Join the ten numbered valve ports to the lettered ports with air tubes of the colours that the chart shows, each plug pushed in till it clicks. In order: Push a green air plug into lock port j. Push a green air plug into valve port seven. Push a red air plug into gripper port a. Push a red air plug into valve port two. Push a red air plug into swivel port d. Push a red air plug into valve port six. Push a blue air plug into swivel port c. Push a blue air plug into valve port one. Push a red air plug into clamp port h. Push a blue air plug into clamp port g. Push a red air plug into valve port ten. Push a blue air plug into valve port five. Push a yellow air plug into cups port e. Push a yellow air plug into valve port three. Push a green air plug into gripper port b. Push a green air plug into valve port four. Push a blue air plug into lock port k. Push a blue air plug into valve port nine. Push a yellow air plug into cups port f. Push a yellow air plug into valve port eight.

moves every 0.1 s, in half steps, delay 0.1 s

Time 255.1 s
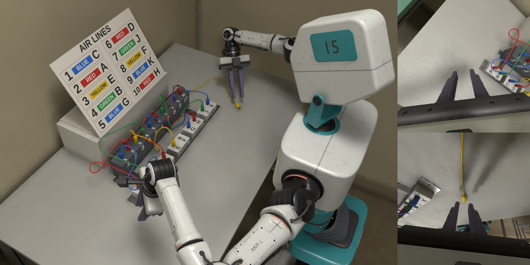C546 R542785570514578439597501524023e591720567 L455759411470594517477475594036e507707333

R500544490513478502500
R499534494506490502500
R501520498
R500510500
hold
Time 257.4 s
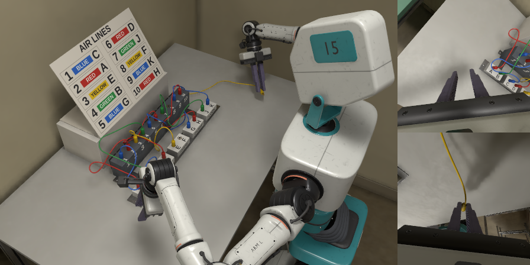C546 R569780577519583447593501536013e619714572 L455759411470594517477475594036e507708333

R618496537
R614498525
R603498502
R549498453
R488500407
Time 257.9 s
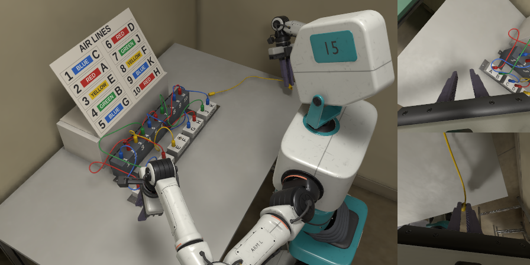C546 R601779584519583447593501536013e642716568 L455759411470594517477475594036e507708333

R453500388
R442500386
R441502387
R440500386
R441500385e476490508
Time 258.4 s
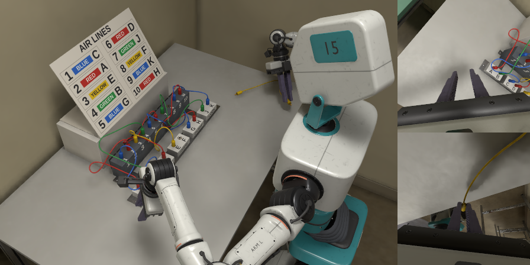C546 R591779557521583448593500537013e648718566 L455759411470594517477475594036e507708333

R441500385e463486511
R440502386e449482514
R441502385
R442500386
R442500386
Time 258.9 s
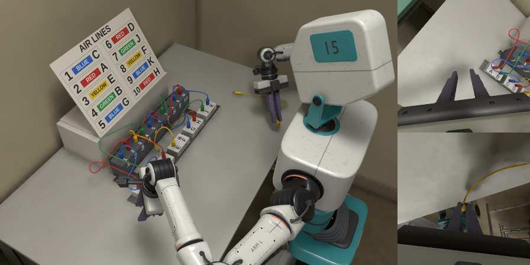C546 R576780526521583448593500537013e636714570 L455759411470594517477476594036e507708333

R441500385
R441500385e393484500
R441502385e387482491
R442502386e383488480
R442502386e382490470
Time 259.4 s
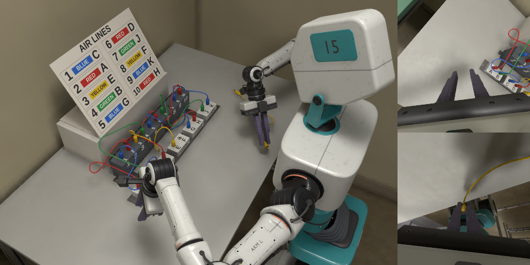C546 R560780496521583448593500537013e609710571 L455759411470594517477476594036e507707333

R441500385e380488457
R442500383
R442500383499502502500
R441502385499502504500
R434498394502500508500e408490422
